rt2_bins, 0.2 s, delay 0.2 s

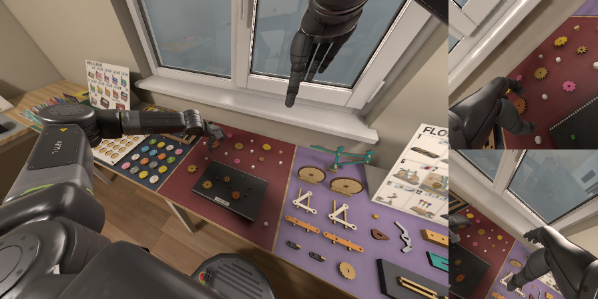R 436 28 432, 0 0 -100, 100 0 0, 96, tips 15 -12 123, 21 106 124, 4 106 125, -13 107 122, -28 104 102. L 544 284 59, -1 0 -100, -99 16 1, 70, tips 15 -4 124, 23 -90 125, 6 -89 125, -10 -40 65, -21 -39 59. Camera 107 35 575, 61 29 -74, 40 -92 -3

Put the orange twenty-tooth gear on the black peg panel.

0 128 128 128 128 128 128 0 128 128 128 128 128 128 128 128 128 128 128 128 128 128 128 137 136 124 128 128 128 69 128 128 128 128 128 128 128 128 128 128 128 128 128 128 128
